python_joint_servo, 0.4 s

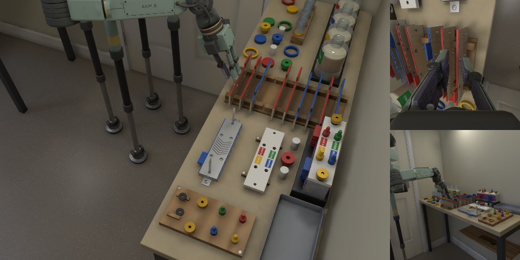R joints 87 100 -76 142 93 -68 124, 600 -22 111, 39 19 -90, -81 -39 -43, 20. Torso joints 591. Base. Camera 1169 -644 889, -48 40 -78, 65 76 -1
arm.servo_j([1.517, 1.752, -1.330, 2.485, 1.629, -1.194, 2.159])
arm.gripper.move(0.020)
torso.move(0.591)
base.move(0.000, 0.000, 0.000)

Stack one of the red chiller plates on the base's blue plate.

arm.servo_j([1.056, 1.895, -1.366, 2.336, 1.873, -1.429, 2.426])
